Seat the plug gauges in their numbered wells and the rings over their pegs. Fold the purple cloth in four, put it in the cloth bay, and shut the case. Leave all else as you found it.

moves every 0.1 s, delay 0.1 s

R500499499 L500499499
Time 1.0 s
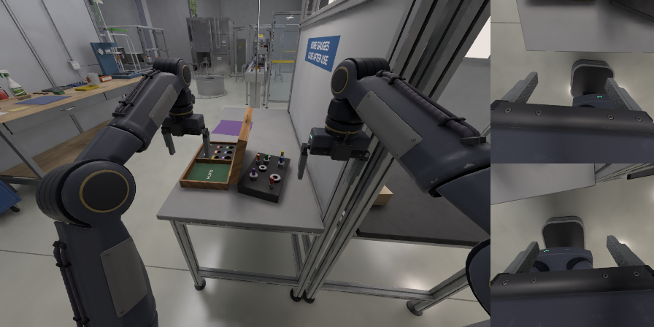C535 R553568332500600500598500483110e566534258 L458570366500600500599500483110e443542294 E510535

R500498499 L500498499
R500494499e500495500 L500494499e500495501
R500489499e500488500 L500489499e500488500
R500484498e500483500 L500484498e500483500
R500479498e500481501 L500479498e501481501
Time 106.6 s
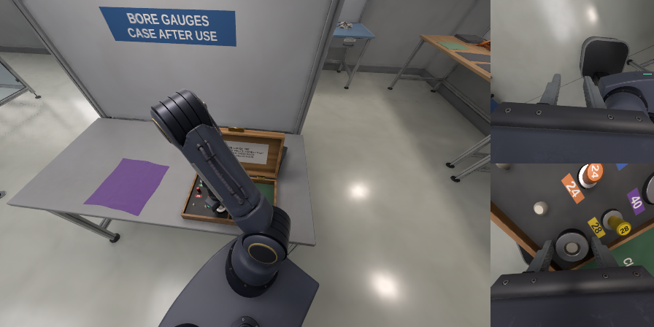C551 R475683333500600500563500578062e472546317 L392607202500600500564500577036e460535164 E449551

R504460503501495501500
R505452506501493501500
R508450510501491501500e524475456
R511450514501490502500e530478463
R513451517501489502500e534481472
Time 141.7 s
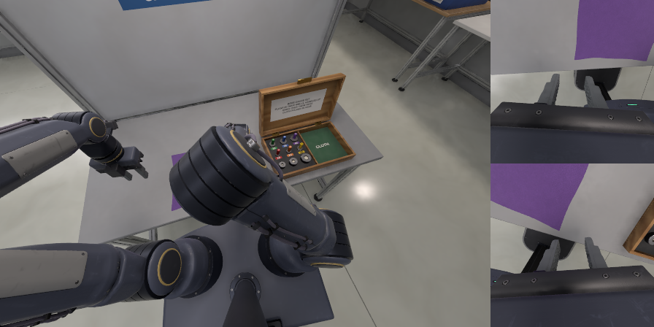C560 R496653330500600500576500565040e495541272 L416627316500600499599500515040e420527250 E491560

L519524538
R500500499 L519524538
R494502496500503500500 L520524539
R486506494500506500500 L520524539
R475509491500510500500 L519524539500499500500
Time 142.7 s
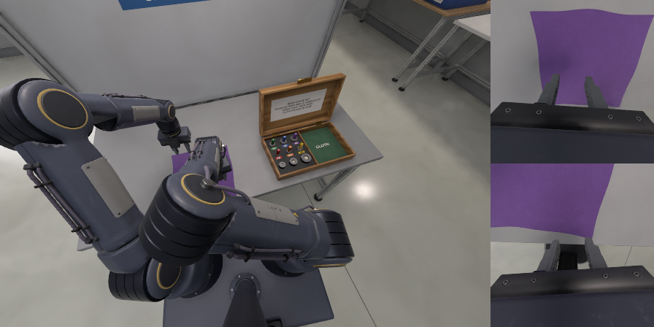C560 R470660322501600500593500536040e482555261 L437655359500600499599500516040e427545301 E491560

R458511488500516501500e484524486 L518525536
R464512490500513501500 L515523531
R475512493500508501500 L511520521
R486512495 L507515511
R496507498 L503507504
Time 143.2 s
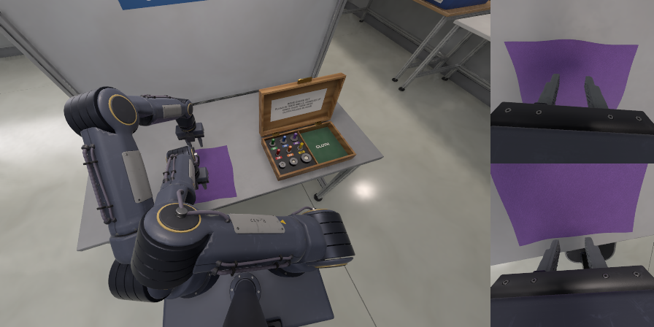C560 R453667318500600499599500517040e475565256 L444667373500600499599500516040e433559314 E491560

hold
hold
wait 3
L502498500
hold
L502499499
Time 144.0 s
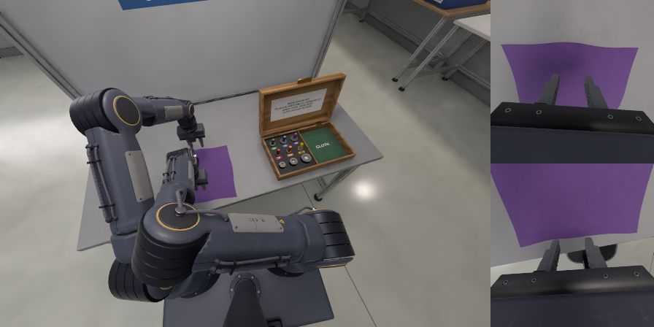C560 R453667318500600499599500517040e475565257 L444667374500600499599500516040e433559315 E491560

hold
hold
hold
Le496501500
Le491503500
R501500499 Le488505500
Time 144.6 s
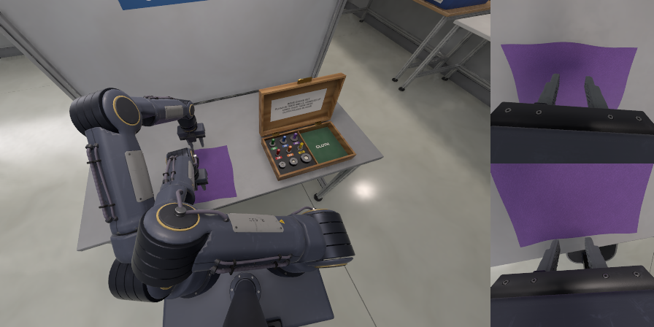C560 R453668318500600499599500517040e475565257 L444668374500600499599500516040e431560314 E491560

R501507499501500500500 L499506499501499501500
R501515499501499499500 L496515499501498501500
R502524499500498499500e492515506 L495525499500497501500
R502532500500497500500e490518509 L494532499500496500500
R502532500500497501500e491518510 L496532498501497500500
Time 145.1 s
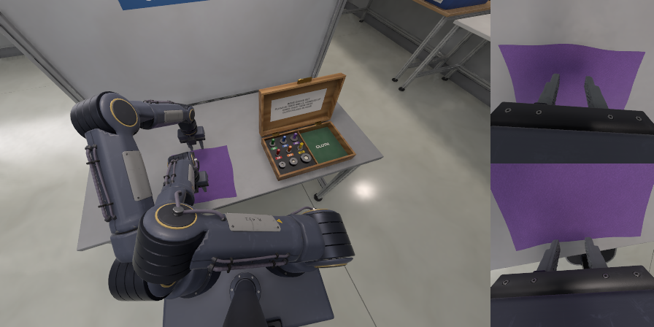C560 R453676318501600500598499519040e472571259 L442676374499600500598501520040e429566318 E491560

R502527500 L498527498
R502523499 L500523498500499500500
R501518499 L500517500e495516506
R501511499 L501510500e494511503
L501503499e498505502
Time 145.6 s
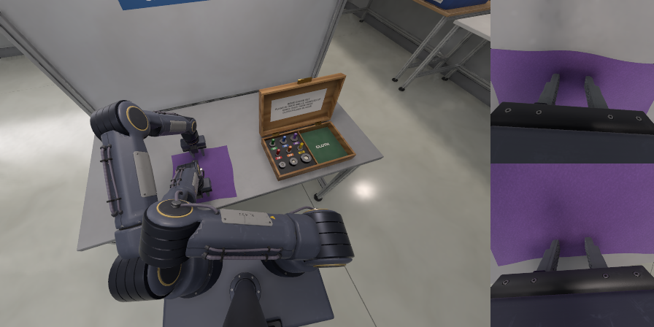C560 R453689318500600500598500521040e469577262 L441689374500600500597500522040e428573321 E491560

Le500502501
hold
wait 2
R501502499500500500490 L501502499500500501490
R501502499500500500490 L501502499500500501490
R501502499500500500490 L501502499500500500490
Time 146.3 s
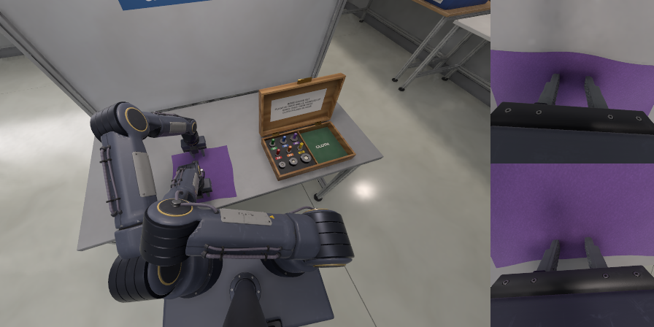C560 R453689318500600500598500521040e469578263 L441689374499600501597500522040e428574322 E491560

L500502498500500500490
R501502499500500500490 L500502498500500501490
R501502499500500500490 L500503498500500501490
R502502499500500500490 L500503498499501500490
R502501499500500500490 L500502498499501500490
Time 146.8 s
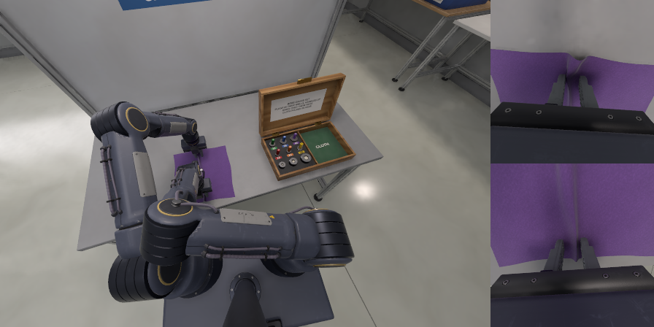C560 R453689318500600500598500521021e469578263 L441689374500600501597500522018e428574322 E491560

R501502499500500500490 L500502498500500501491
R501502499500500500494 L501502498500500501494
R501502499500500500494 L500502498500500500495
L500503499
hold
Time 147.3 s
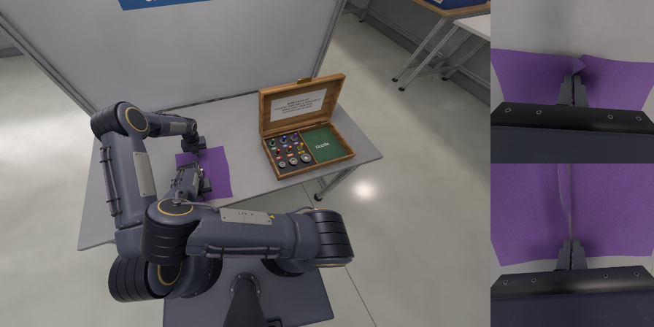C560 R453689318500600500598500522002e469577263 L441689374500600501598500522002e428574322 E491560

hold
hold
hold
hold
hold
hold
hold
hold
hold
hold
L500502499
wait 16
L500503499
hold
L500502499
hold
hold
hold
hold
hold
hold
hold
hold
hold
R501493498 L500494499499500501500
R501484498 L501485499
R501471498 L502471500
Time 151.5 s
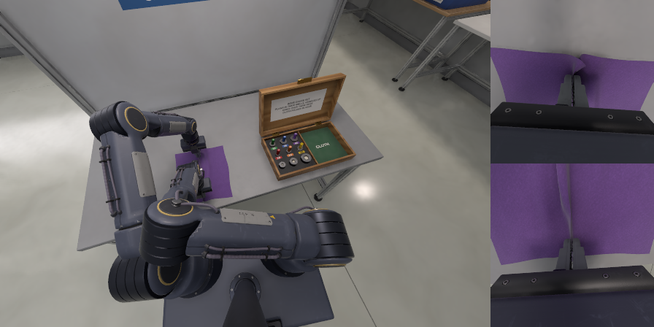C560 R453686318500600500598500522002e470575261 L441686373499600500598501522002e428572320 E491560

R501462498e509480488 L502462499
R501459499 L502459499
R502460499 L501459499
R502460499 L500459500
R502461499e511483490 L502461500
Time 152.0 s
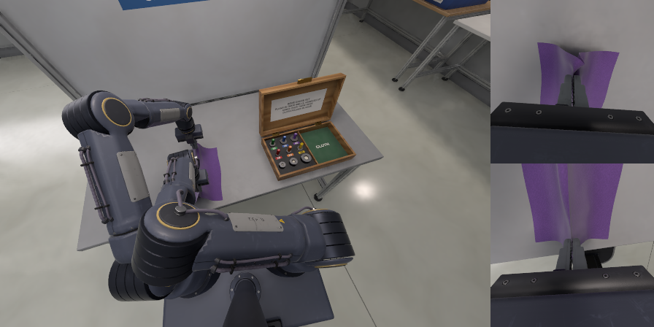C560 R453664318500600500598500522002e477563256 L441665374499600500598501522002e428559313 E491560

R505464500 L506464501
R510471501 L510471502
R517491503 L517491504
R523513504 L523512504
R524522505 L524523505
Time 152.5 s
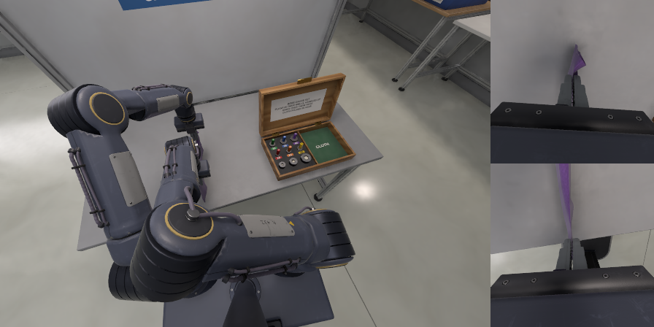C560 R460656319500600500598500522002e481556255 L447656375499600499598501522002e431555312 E491560

R524523505e495505511 L524524505
R524523504 L524523504
R525523504 L524522505
R525523505 L525522505
R525522505 L525522505
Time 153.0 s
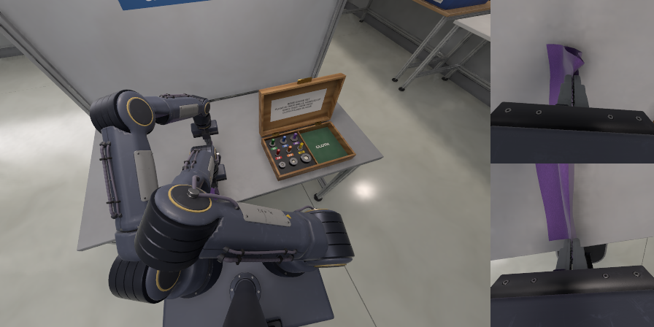C560 R473669322500600500598500522002e479558263 L460669378499600499598501522002e440564319 E491560

R526522505e498505521 L526522505
R526520505e498506521 L525520505
R526519504 L526520504
R526519505 L526520505
R526519505 L526519505
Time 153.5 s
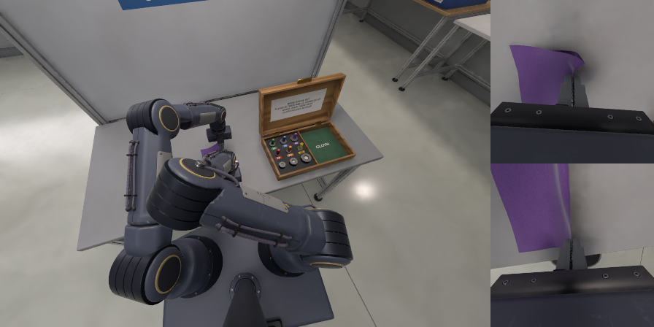C560 R485679325500600500598500522002e478560273 L473680381499600499598501522002e448572324 E491560

R526519505 L526519505
R522516504e504506527 L522516504
R517512502e502506519 L516512503
R510506501 L509506500
L503501499
